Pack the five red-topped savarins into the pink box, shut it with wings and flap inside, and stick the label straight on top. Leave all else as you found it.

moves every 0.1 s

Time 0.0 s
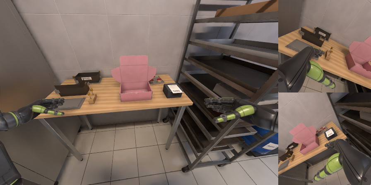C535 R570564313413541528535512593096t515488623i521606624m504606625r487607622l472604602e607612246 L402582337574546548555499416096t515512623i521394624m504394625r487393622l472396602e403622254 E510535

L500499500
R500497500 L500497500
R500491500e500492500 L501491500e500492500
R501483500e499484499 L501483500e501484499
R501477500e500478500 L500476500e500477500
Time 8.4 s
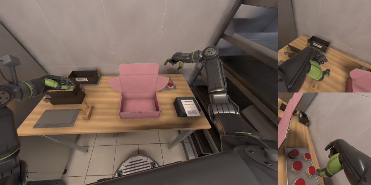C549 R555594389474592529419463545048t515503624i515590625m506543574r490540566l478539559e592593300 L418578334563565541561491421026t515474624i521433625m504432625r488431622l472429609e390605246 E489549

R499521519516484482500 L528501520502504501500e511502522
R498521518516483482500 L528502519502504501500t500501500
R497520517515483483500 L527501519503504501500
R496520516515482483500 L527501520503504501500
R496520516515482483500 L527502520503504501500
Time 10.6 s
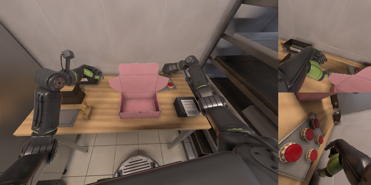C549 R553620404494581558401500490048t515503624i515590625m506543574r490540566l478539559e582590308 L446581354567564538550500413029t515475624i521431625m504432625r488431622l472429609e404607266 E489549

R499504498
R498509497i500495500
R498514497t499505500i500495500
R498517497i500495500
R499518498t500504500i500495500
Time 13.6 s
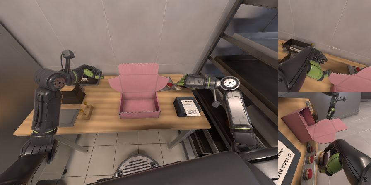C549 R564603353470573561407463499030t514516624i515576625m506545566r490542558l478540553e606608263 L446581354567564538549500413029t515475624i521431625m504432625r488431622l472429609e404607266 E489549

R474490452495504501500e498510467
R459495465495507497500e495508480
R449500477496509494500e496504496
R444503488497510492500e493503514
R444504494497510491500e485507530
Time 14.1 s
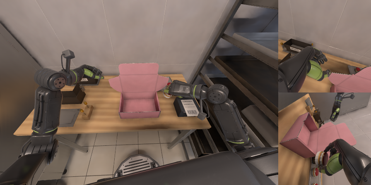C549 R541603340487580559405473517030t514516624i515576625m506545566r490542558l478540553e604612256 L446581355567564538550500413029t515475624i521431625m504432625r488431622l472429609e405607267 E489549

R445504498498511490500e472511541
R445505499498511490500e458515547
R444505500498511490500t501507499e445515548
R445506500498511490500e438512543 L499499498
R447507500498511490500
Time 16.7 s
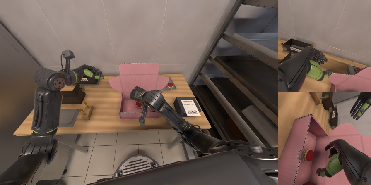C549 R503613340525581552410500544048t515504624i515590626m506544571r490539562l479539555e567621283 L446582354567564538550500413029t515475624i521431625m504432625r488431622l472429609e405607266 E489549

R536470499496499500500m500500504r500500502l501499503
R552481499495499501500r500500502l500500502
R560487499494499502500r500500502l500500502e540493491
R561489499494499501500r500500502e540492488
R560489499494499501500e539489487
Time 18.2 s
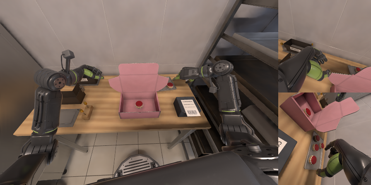C549 R568605369498587550402490514048t515503624i515590625m506544574r490540566l479539559e601604281 L446582354567564538550500413029t515475624i521431625m504432625r488431622l472429609e404607266 E489549

R475515545506489502500
R467515540504489500500
R462515535502490499500
R458514531500491499500
R455514527499492499500
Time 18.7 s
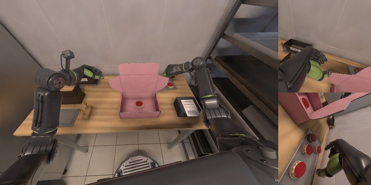C549 R550614389488585551401489495048t515504624i515590625m506544574r490540566l479539559e587600298 L446581354567564538550500413029t515475624i521431625m504432625r488431622l472429609e404607266 E489549

R454514525499492498500
R455514524499492498500
R462511520499493498500
R471507514499495498500
R484503507
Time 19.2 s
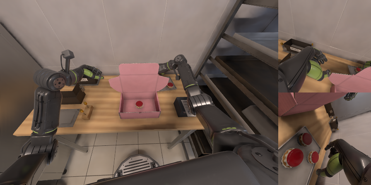C549 R531621399484587546402491483048t515504624i515590625m506544574r490540566l479539559e571592311 L446581354567564538550500413029t515475624i521431625m504432625r488431622l472429609e405607266 E489549

hold
hold
R501498498500500500500
R500499498t500507500i500495500
R499503498
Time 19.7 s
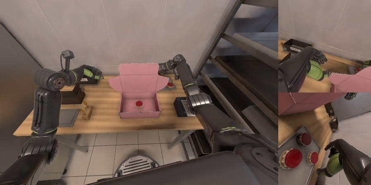C549 R531621399484587546402491483044t515507624i515588625m506544574r490540566l479539559e570591312 L446581354567564538550500413029t515475624i521431625m504432625r488431622l472429609e405607266 E489549

R499509498
R499514498t500505500i500495500
R499516498t500505500i500495500
R500516499i500495500
R500516499t500504500i500495500
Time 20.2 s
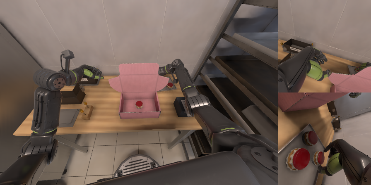C549 R530629399484587546402491483033t515514624i515581625m506544574r490540566l479539559e569593311 L446581354567564538550500413029t515475624i521431625m504432625r488431622l472429609e405607266 E489549

R500513499i500495500
R500509499t500503500i500499500
R500504499t500503500i500501500
Rt501502500i501496499
Rt501505500i501491499m500500497r500500498l501501498
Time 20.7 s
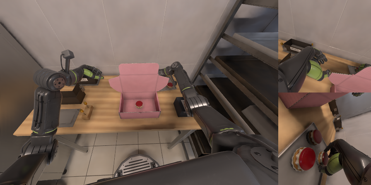C549 R530633399484587546402491483030t514516624i515579625m506544574r490540566l479539559e568594310 L446581354567564538549500413029t515475624i521431625m504432625r488431622l472429609e405607266 E489549

Rr500500497
Rt501506500m500500497l501500497
Rm500500497r500500497l500500497
Rm500500497r500500497
Rm500500497l500500498
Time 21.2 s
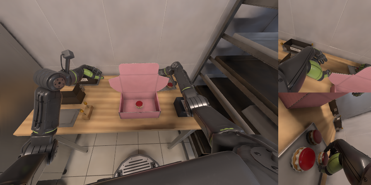C549 R530633399484587546402491483029t514516624i515577625m506544569r491540561l479539555e568594311 L446581354567564538549500413029t515475624i521431625m504432625r488431622l472429609e405607266 E489549

R500498498
R500489498m500500497r499501498l500501498
R501478498
R504464497499500501500
R509457492497499501500
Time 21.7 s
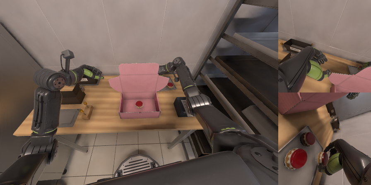C549 R531622398484588545402491483029t515516625i515577625m506544566r490541559l479540553e570593311 L446581354567564538549500413029t515475624i521431625m504432625r488431622l472429609e405607266 E489549

R524461484493497502500i500494500m500501500r500502499
R540470476489495503500
R549477472486495504500
R550481469486495504500
R547483463489495505500
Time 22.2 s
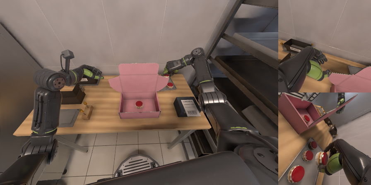C549 R553609384475594525404481478030t515516625i515577626m506545566r490542558l479540553e582586310 L446581354567564538549500413029t515475624i521431625m504432625r488431622l472429609e404607266 E489549

R542484457494495507500
R532487449501496510500e545517460
R521490442508498513500e549527444
R508494442514499514500
R498497446517501515500
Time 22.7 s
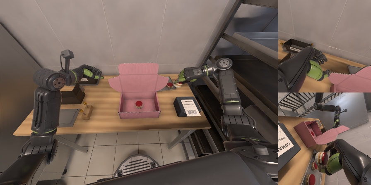C549 R564603358456583536411465471030t515516625i515577626m506545566r490542558l479540553e602597288 L446581354567564538549500413029t515475624i521431625m504432625r488431622l472429609e404607266 E489549

R488499448519501514500
R478501447521501513500
R467502453519501510500
R457502464513499505500
R449502478507497499500
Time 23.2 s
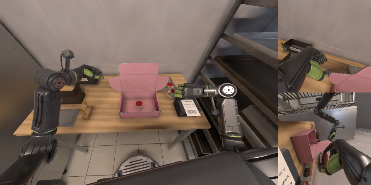C549 R548603337446560558416462461030t515516625i515577626m506545566r490542558l479540553e596617259 L446581355567564538549500413029t515475624i521431625m504432625r488431622l472429609e404607267 E489549

R446502491501497495500
R445502499498496492500
R445502503496496490500e487498533
R445502505495496489500e482496540
R445502506495496489500e477494544
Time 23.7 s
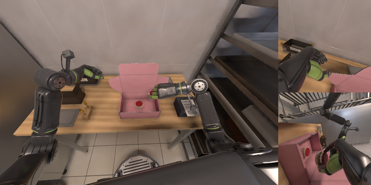C549 R519606338453572551414475456030t515516625i515577626m506545566r490542558l479540553e589618270 L446582354567564538550500413029t515475624i521431625m504432625r488431622l472429609e405607266 E489549

R445502506495496489500e472492546
R445502506494496488500e466491545
R446503507494496489500e461489542
R447505507495496489500e458488537
R457514507496497491500
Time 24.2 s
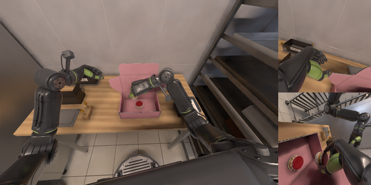C549 R491609341467585540413489451030t515516625i515577626m506545566r490542558l479540553e571613293 L446582354567564538550500413029t515475624i521431625m504432625r488431622l472429609e405607266 E489549

R473526507498499495500
R488536506499500498500
R497540505t499507499l500501500
R500536504
R501529503
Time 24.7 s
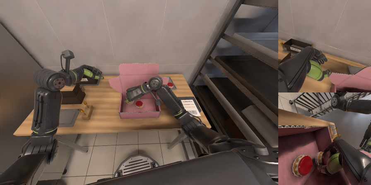C549 R486628344469587538413491451030t514516625i515577626m506545566r490542558l478541553e566615291 L446581354567564538550500413029t515475624i521431625m504432625r488431622l472429609e405607266 E489549

R501521501
R501514500
R501508499
hold
hold
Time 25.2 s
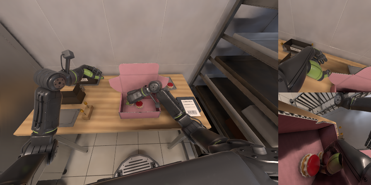C549 R486633345469587539413491451030t513516624i515577626m506545566r490542558l478541553e567617289 L446581354567564538550500413029t515475624i521431625m504432625r488431622l472429609e405607266 E489549

hold
R500499499t502504499i501495499
R500496499t500501500i500498500
R500487498t500499500i500501500
R500476497t499497500i500504500
R501465495t499495500i500505500e496493511
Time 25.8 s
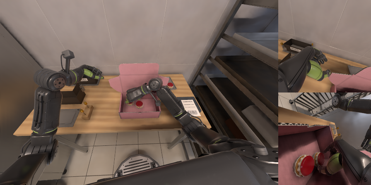C549 R486626344469587538413491451033t514514624i515579626m506545566r490542558l478541553e567616290 L446581354567564538549500413029t515475624i521431625m504432625r488431622l472429609e405607266 E489549

R503458493t500488500i500513500m500499504r500498503l500499502e496491513
R512457492501500501500t501490500m500499505r500499505l500499504e504491511
R526462492501501502500i500507500m500499507r500500504
R543475491501503504500r500500503
R556486491502504505500t501499500m500500503r500500502l500500502
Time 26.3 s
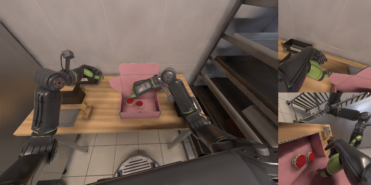C549 R500608340467585541412488454049t514503624i515591626m506543573r490541563l478540557e574612292 L446581354567564538549500413029t515475624i521431625m504432625r488431622l472429609e405607266 E489549

R562492491503504505500r500500502e543503469
R562493492503504505500m500500501r500500502e541502466
R562493492503503505500l501500501e539499465
R562493493503503506500r500499501e534498464
R562494496503503505500r500499501l501499501e528496467
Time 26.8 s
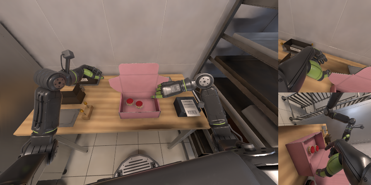C549 R533604337461578549411481459049t515503624i515591626m506543574r490541565l479540559e595613274 L446581354567564538549500413029t515475624i521431625m504432625r488431622l472429609e404607266 E489549

R562496501503502504500
R560499512503499503500
R555504525503495502500
R545509539503491500500
R534513549503488498500
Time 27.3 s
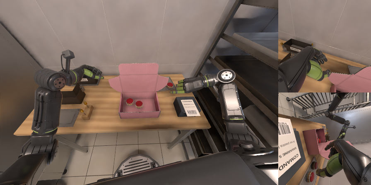C549 R560606349453574549416480450049t515503624i515591626m506543574r490540566l479539559e603607273 L446581355567564538550500413029t515475624i521431625m504432625r488431622l472429609e404607266 E489549

R522515554503486496500e499467551
R513516554503487494500e490465555
R500517552502489492500
R484518548501490491500
R468517539500494489500
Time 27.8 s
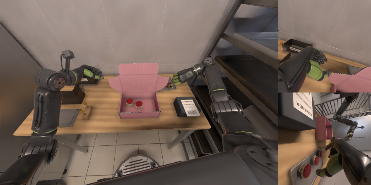C549 R560616375451578539428489432049t515503624i515590626m506543574r490540566l479539559e594590301 L446581354567564538550500413029t515475624i521431625m504432625r488431622l472429609e404607266 E489549

R456514528500498487500
R456511518500500489500
R465507512500500492500
R480504507500500495500
R492501502
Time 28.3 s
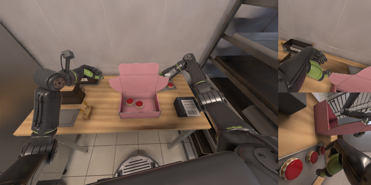C549 R544621383463585538428500431049t515503624i515591626m506543574r490540566l479539559e580586311 L446581354567564538550500413029t515475624i521431625m504432625r488431622l472429609e405607266 E489549

hold
hold
R500503499t500504500i500499499
R500509499t500505500i500497499
R500514499t500505500i500497500
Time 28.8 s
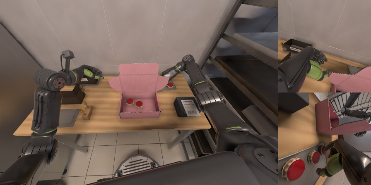C549 R544623383463585538428500431044t515506624i515588625m506543574r490540566l479539559e580586311 L446581354567564538550500413029t515475624i521431625m504432625r488431622l472429609e404607266 E489549

R500516499t500505500i500494500
R501517498t500505500i500494500
R500516498i500495500
R500513499t500504500i500495500
R500509499t500503500i500495500
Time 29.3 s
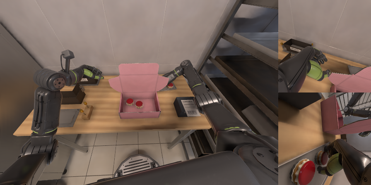C549 R544632383463585538428500431034t515513624i515581625m506543574r490540566l479539559e578588311 L446581354567564538550500413029t515475624i521431625m504432625r488431622l472429609e404607266 E489549

R500504499t500503500i500495500
Rt500503500i500495500
Rt500504500i500495500
Rt501500500i500499500
Rt501505500i501496500m500500499r500500499l500500499
Rt501506499i501494499m500500497r500500497l500500497
Rt500507499i501493499
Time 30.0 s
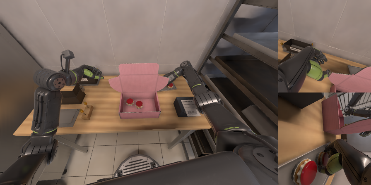C549 R544633383463585538428500431030t515515624i515576625m506543572r490540564l479539558e578588311 L446581354567564538549500413029t515475624i521431625m504432625r488431622l472429609e405607266 E489549

Rt500507499m500500497r500500497
R499497498m500500497r500500497l501501498
R499488498m500500497l501501498
R500477498500501500500m500500497r500500497l501501498
R503465496500502501500
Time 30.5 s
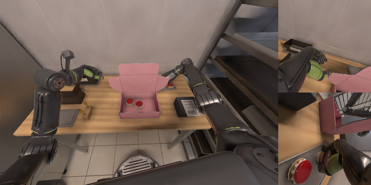C549 R544627383463585538427500431029t515515624i515576625m506543568r490540560l479540554e579588311 L446581354567564538549500413029t515475624i521431625m504432625r488431622l472429609e405607266 E489549

R509459493499503502500m500501498r500501498l500501498
R523463485497508506500
R537471476495514510500
R542477467494518512500
R538476462494519513500e541518455
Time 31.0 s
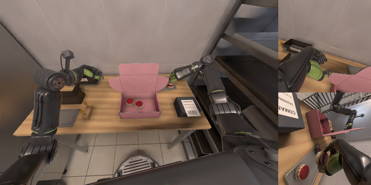C549 R560610372460582541415484450030t515515624i515576625m506544566r490541559l479541553e593592300 L446581354567564538549500413029t515475624i521431625m504432625r488431622l472429609e404607266 E489549

R524472456495518512500
R509468451496517510500
R495467449497515507500
R485468450498514506500m500500499r499501499
R474472454498516504500
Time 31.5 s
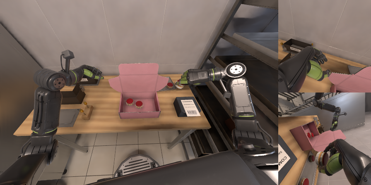C549 R561594348463579550407469480030t515515624i515576625m506544566r490541558l479541553e608601273 L446582354567564538549500413029t515475624i521431625m504432625r488431622l472429609e404607266 E489549

R465480459498519501500e500515470
R455493470497521496500e498510483
R448505481496522493500e497504499
R447514493497521491500e492501517
R449520501497519491500e480505533
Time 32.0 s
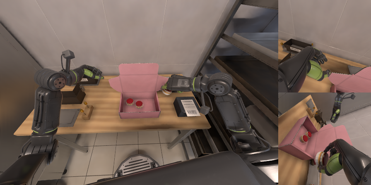C549 R538595339494584554404481519030t515515624i515576625m506544565r490542558l479541553e607605269 L446582355567564538550500413029t515475624i521431625m504432625r488431622l472429609e404607267 E489549

R451523506497518490500e464512542
R453524509497518490500e450516543
R456526510497517490500
R461529509498514491500
R474533506499509494500
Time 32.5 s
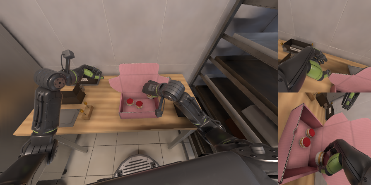C549 R516610343523585547412498547030t515516624i515576625m506544565r490542558l479541553e584612286 L446582354567564538550500413029t515475624i521431625m504432625r488431622l472429609e405607266 E489549

R488537505499504497500
R497540504
R500539504500500499500
R500532502
R500524501
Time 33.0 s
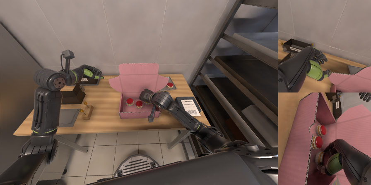C549 R515629345526585546413500549030t515515624i515576625m506544565r490542558l479541553e583617279 L446581354567564538550500413029t515475624i521431625m504432625r488431622l472429609e405607266 E489549

R500517500
R500511500
hold
hold
hold
R501498499t501505500i500495500
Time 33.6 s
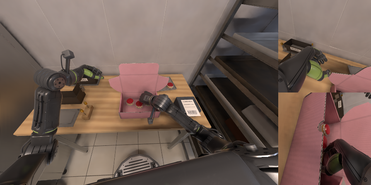C549 R515633345526585546413500549030t515516624i515576625m506544565r490542558l479541553e584618277 L446581354567564538549500413029t515475624i521431625m504432625r488431622l472429609e405607266 E489549

R501495499t500502500i500498500
R500487498t500499500i500501500
R500478497t499497500i500503500
R500468495t500495500i500505500
R501460494t500488500i500513500m500499504r500500502l500498502
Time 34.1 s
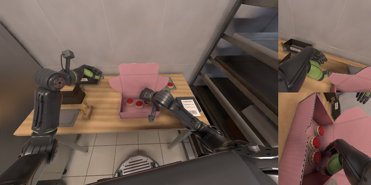C549 R515622344526585546413500549036t515512624i515580625m506544565r490542558l479541553e583617280 L446581354567564538549500413029t515475624i521431625m504432625r488431622l472429609e405607266 E489549

R506456493499501501500t500490500i500511500m500500506l500499504
R514456492498501501500m500499507r500499506
R530460490495501502500t500498500m500500505l500500503
R545466488492501503500r500499505
R552470487491501504500r500500502l500500502
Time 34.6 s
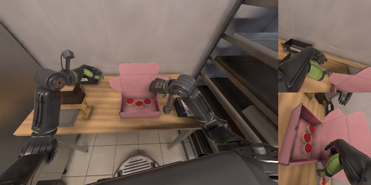C549 R529602339523589539414500550049t515503624i515590625m506544573r490540565l478540557e588609288 L446581354567564538549500413029t515475624i521431625m504432625r488431622l472429609e405607266 E489549

R553471488491501504500m500500501r500500502e547471492
R553472489491501504500e556461486
R554472491491500504500
R554476501493498506500l501499501
R552482514497496507500e517493480
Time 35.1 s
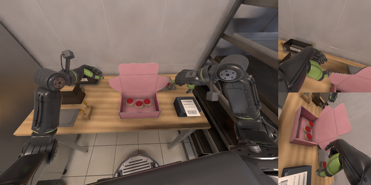C549 R557588336513596527413498549049t515503624i515590625m506543574r490540566l478540559e610595279 L446581354567564538549500413029t515475624i521431625m504432625r488431622l472429609e404607266 E489549

R542495530502493508500
R530507544507491508500
R518516551510490507500
R510520553513490507500
R504523553513489506500
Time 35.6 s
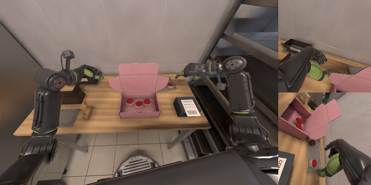C549 R569595361492591541407479530049t515503624i515590625m506543574r490540566l479539559e607599278 L446581354567564538550500413029t515475624i521431625m504432625r488431622l472429609e404607266 E489549

R501524552513489506500
R492525548511486504500
R482527542508484501500
R468525531503482498500
R457523518498481495500
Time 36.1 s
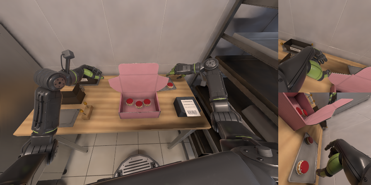C549 R558609383475585546404473499049t515503624i515590625m506543574r490540566l479539559e595599293 L446581354567564538550500413029t515475624i521431625m504432625r488431622l472429609e404607266 E489549

R451519505495481492500
R449516497493482490500
R449514493492482490500
R451513492492483490500
R459511493493486492500
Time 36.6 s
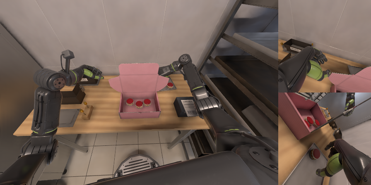C549 R533619381479594525406487469049t515503624i515590625m506543574r490540566l479539559e579593307 L446581354567564538550500413029t515475624i521431625m504432625r488431622l472429609e405607266 E489549

R469508495494490494500
R483503496497495496500
hold
hold
R501499499
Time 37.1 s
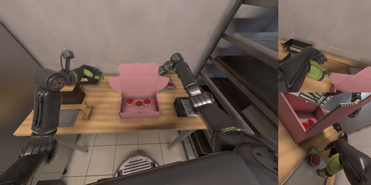C549 R527620379482596520407490464049t515503624i515590625m506543574r490540566l479539559e573591311 L446581354567564538549500413029t515475624i521431625m504432625r488431622l472429609e405607266 E489549

R500500499t500505500i500495500
R499504499
R499509499t500505500
R499514499t500504500i500495500
R500516499t500504500i500495500
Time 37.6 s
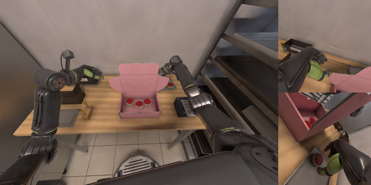C549 R526625379481596520407490464039t515509624i515583625m506543574r490540566l479539559e572592311 L446581354567564538550500413029t515475624i521431625m504432625r488431622l472429609e405607266 E489549

R500517499t500504500i500495500
R500516499t500504500i500495500
R500513499t500504500i500495500
R500509499t500504500i500499500
R500505498t500504500i500501500
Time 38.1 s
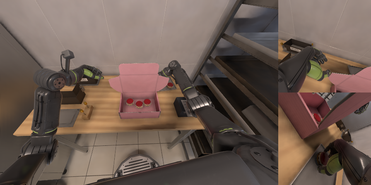C549 R526633379481596520407490464032t515514624i515578626m506543574r490540566l479539559e571594310 L446581354567564538550500413029t515475624i521431625m504432625r488431622l472429609e405607266 E489549

Rt501500500i500498500
Rt501504499i501493499m500500499r500500498l500500499
Rt501505499i501491499m500500497r500500497l501500497
Rt500507499
Rt500507500m500500497r500500497
R500498499m500500497r500500497l500500498
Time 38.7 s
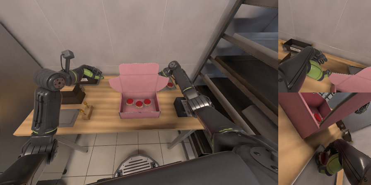C549 R526633379481596520407490464030t515515624i515576625m506544571r490540563l479539557e571594310 L446581354567564538549500413029t515475624i521431625m504432625r488431622l472429609e405607266 E489549

Rm500500497l500500498
R500497499m500500497r500500497l500500498
R500488499
R501477499m500500497r500501498l500501498
R505464498500500501500
